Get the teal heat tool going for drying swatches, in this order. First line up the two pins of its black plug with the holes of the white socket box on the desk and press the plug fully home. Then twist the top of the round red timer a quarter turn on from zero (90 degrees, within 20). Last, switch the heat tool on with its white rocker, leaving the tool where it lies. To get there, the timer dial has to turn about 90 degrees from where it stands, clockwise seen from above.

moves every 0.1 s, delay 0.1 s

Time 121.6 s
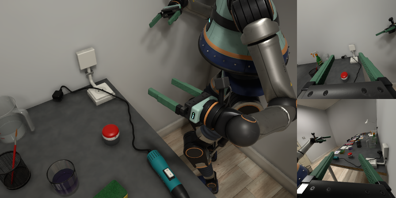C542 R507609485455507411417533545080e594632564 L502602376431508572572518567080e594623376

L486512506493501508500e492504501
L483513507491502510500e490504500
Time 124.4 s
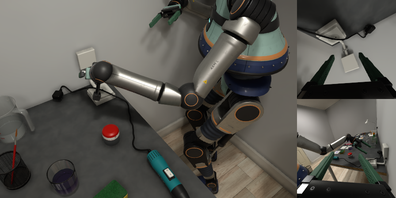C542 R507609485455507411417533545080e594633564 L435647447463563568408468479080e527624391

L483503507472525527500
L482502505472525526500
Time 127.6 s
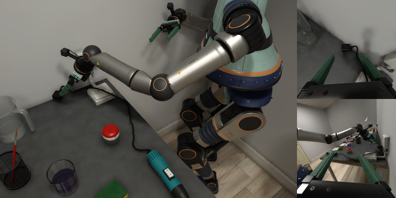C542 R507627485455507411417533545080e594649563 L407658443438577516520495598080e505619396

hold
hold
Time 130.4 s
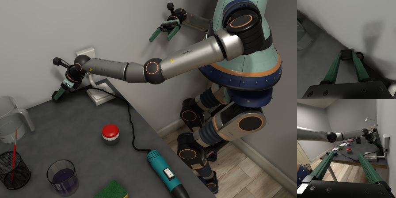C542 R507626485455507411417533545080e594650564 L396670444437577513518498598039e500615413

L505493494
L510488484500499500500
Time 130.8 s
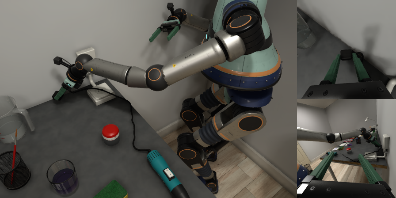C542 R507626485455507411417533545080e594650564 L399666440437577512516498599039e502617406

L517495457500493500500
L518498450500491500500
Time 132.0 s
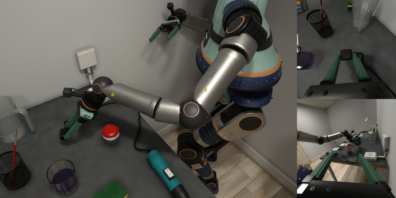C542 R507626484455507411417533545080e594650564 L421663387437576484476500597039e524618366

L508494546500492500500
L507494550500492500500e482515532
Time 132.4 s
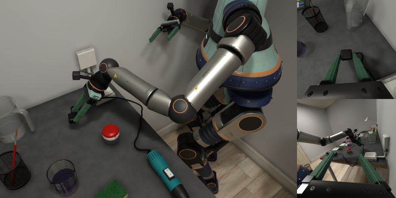C542 R507626485455507411417533545080e594650564 L425660409440577476463500593039e516624379

L508494551500492500500
L510495549500493500500
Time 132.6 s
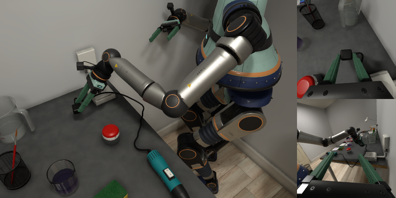C542 R507626485455507411417533545080e594650564 L426659417441576473458500591039e514625384

L512495547500493500500
L518497545500494500500
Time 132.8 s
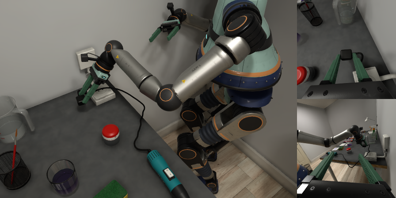C542 R507626485455507411417533545080e594650564 L428658428443577470453500588039e511626392

L522498542500494500500
L524499540500495499500
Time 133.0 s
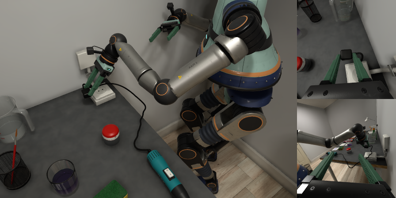C542 R507626485455507411417533545080e594650564 L433658438444576468449500586039e509627400

L522500536500495499500
L517500526500496500500
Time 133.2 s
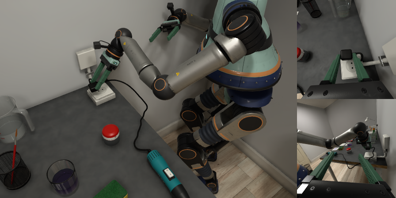C542 R507626485455507411417533545080e594650564 L438657446446577465446500584039e508628407

L511500518500498500500
L505500509500499500500
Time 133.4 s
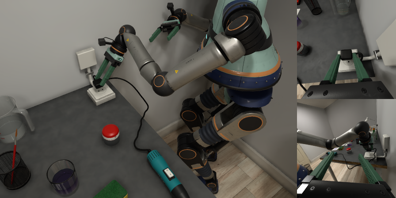C542 R507626485455507411417533545080e594650564 L441657451447577464444500583039e508629412

hold
hold
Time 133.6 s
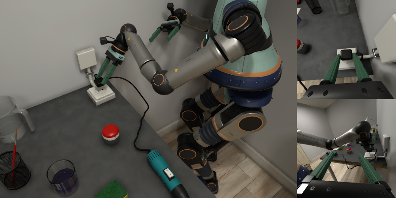C542 R507626485455507411417533545080e594650564 L442657453447577463443500582039e508629414

hold
L500501500
L500504501500499501500
L499507501499498502500
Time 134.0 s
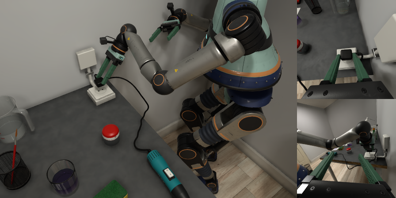C542 R507626485455507411417533545080e594650564 L442658453447577464443500582039e508629414

L499508501
L500508501
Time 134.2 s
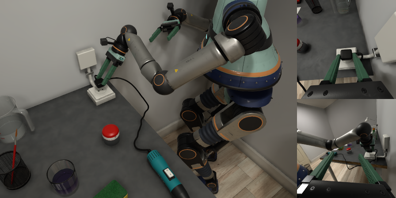C542 R507626485455507411417533545080e594650564 L442659453447576462442500581039e508629415

L500507501
L500505500
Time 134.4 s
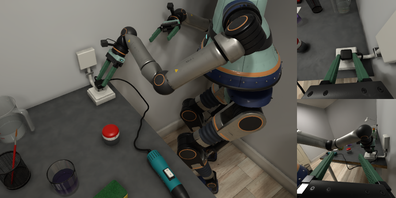C542 R507626485455507411417533545080e594650564 L441661453446575462442500581039e509630415

L500505501
L500505501501500500500
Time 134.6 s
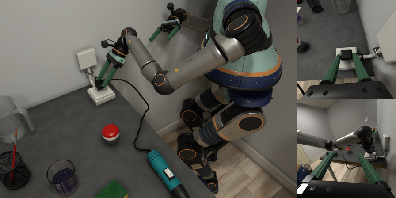C542 R507626485455507411417533545080e594650564 L442662453446575461442500581039e509630415

hold
hold
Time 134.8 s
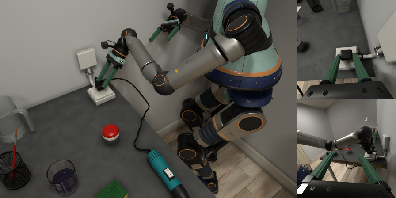C542 R507626485455507411417533545080e594650564 L442662453446575461441500581039e509630415

L500503501
L500504501
L500508501
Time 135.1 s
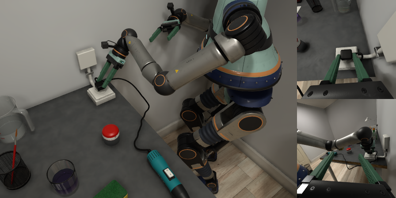C542 R507626485455507411417533545080e594650564 L442662453446575461441500581039e509631415

L500511501
L500514501
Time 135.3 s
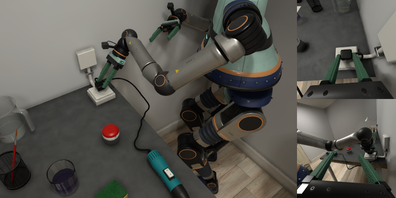C542 R507626485455507411417533545080e594650564 L442663453446575461441499581039e509631415

L500514501
L500517501
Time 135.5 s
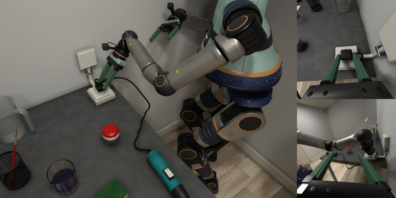C542 R507626485455507411417533545080e594650564 L442664453445574461441499581039e510631415

L499520501
L499521501
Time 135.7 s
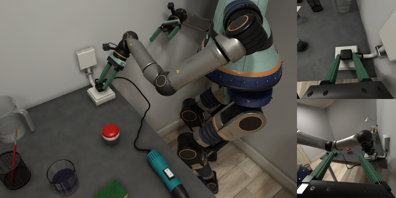C542 R507626485455507411417533545080e594650564 L442665453445573461441499581039e510631416

L499522500
L499523500
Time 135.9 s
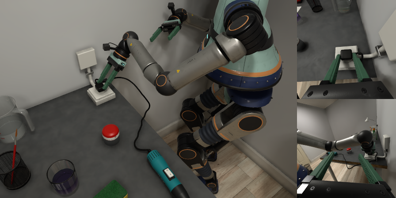C542 R508626485455507411417533545080e594650564 L442665453444573460441499581039e510631416

L499522500
L500517501
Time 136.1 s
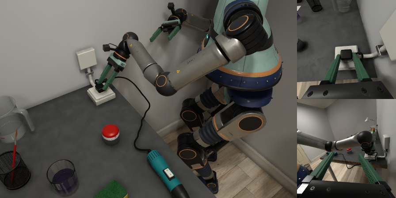C542 R507626485455507411417533545080e594650564 L442666453444573460441499581039e510632416

L500514501
L500508501
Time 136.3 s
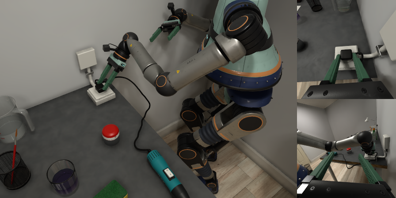C542 R507626485455507411417533545080e594650564 L442666453444573460441499581039e510632416

L500503501
L500500501
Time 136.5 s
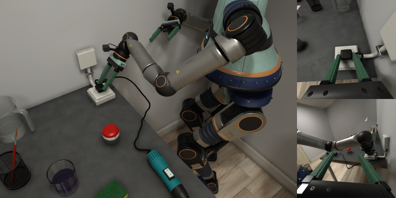C542 R507626485455507411417533545080e594650564 L441666453445574461441499581039e510632415

L500498501
hold
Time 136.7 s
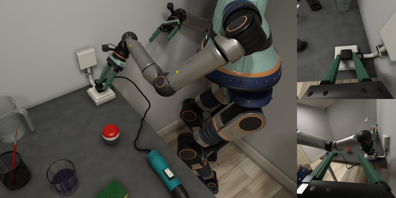C542 R507626485455507411417533545080e594650564 L441666453446575461441499581039e510632415

hold
L500499501
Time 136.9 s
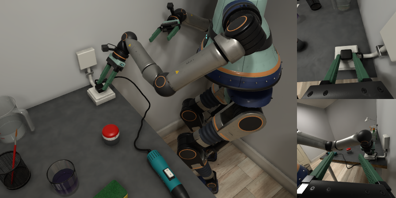C542 R507626485455507411417533545080e594650564 L441666453446575462442499581039e510632415

L500500500500500500513
hold
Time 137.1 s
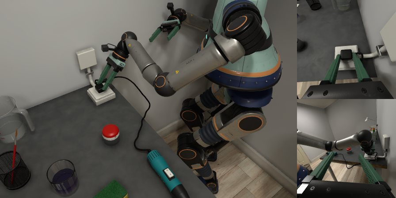C542 R507626485455507411417533545080e594650564 L441666453446575462442499581040e510632415

hold
hold
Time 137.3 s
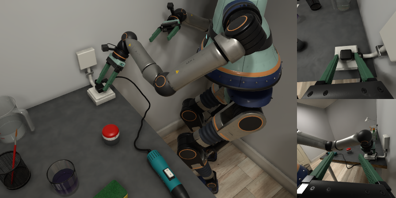C542 R507626485455507411417533545080e594650564 L441666453446575462442499581052e510631415

L500500500
L501496500
L504489502500500500528
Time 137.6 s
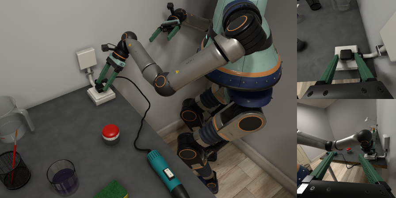C542 R507626485455507411417533545080e594650564 L441666453446575462442499581052e510631415

L507479503
L509473503500499500500
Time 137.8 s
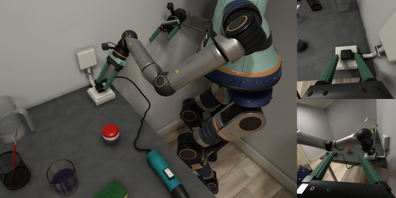C542 R507626485455507411417533545080e594650564 L442663453446575462442499581052e509631415

L510476494501496499500
L511482484502492498500e488482484
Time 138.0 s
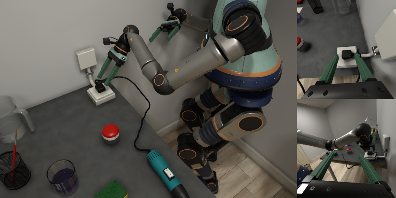C542 R507626485455507411417533545080e594650564 L444657454446575462441499581052e508630415

L511490469502488498500e480464465
L512499457502484497500e483461456
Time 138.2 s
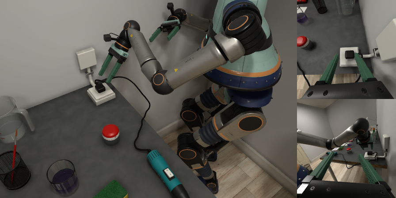C542 R507626485455507411417533545080e594650564 L447653451449576460437498578057e506627412

L513503451504482496500e492469457
L513503451504482496500e500478461
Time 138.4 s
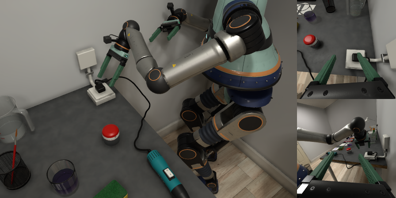C542 R507626485455507411417533545080e594650564 L449652442454577456429498570075e502618403

R500500500 L513503452504482496500e504481464
L513503452504482497500e506480464
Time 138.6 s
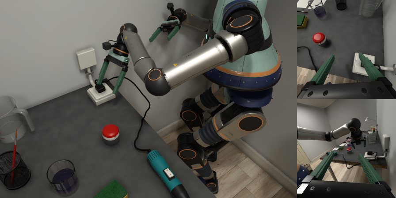C542 R507626485455507411417533545080e594650564 L452653432462580453420497560080e502613395

L512503453503483497500e508478465
L512502453503483496500e510476467
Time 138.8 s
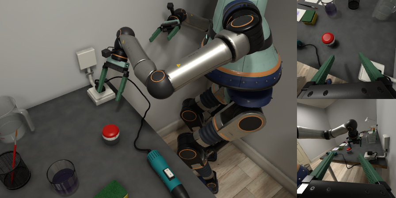C542 R507626485455507411417533545080e594650564 L454653421470582451413497549080e504609386

L512502456504483496500e512477469
L511502460504484497500e513483473
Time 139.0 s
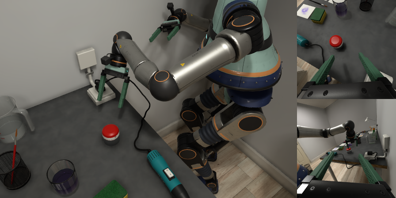C542 R507626485455507411417533545080e594650564 L457654411478584450407498537080e506604379

L509502469503488498500
L505501481501493499500
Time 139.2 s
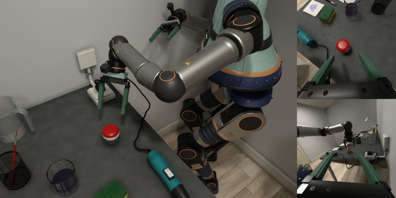C542 R507626485455507411417533545080e594650564 L460654402486586451403499526080e509600373

L502500491
L500500497500499500500
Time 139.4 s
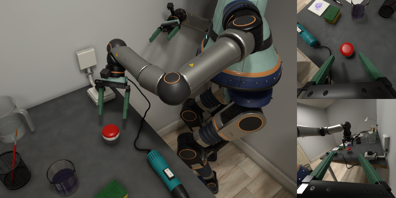C542 R507626485455507411417533545080e594650564 L461655397490587451402500520080e511599370

hold
hold
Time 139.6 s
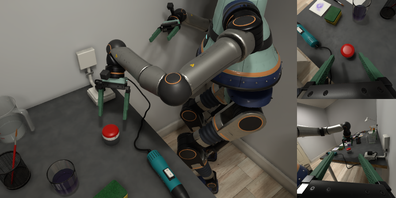C542 R507626485455507411417533545080e594650564 L461654397490587451402500519080e511599370

L499503499
L499507497
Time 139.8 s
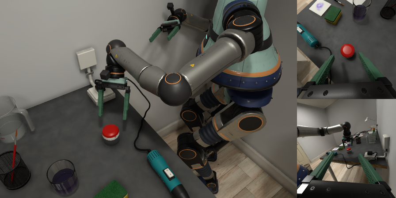C542 R507626485455507411417533545080e594650564 L461655397490587451402500519080e511599370

L498513494
L496517492
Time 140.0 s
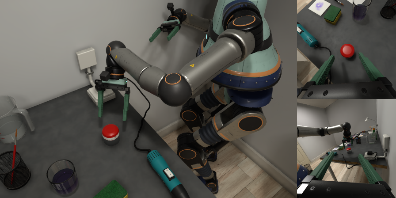C542 R507626485455507411417533545080e594650564 L461656396490587451402500519080e511600370

L496519491
L497519491
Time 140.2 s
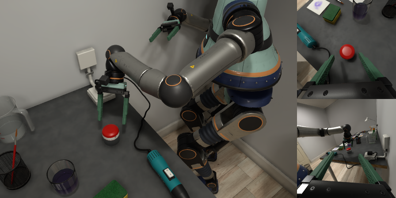C542 R507626485455507411417533545080e594650564 L460660394490587451402500519080e512601369

L498517491500500500500
L499514492
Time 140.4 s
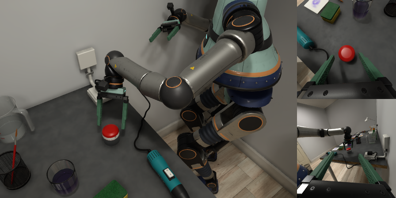C542 R507626485455507411417533545080e594650564 L459664392490587451402500519080e512602369

L499509495
L499505497
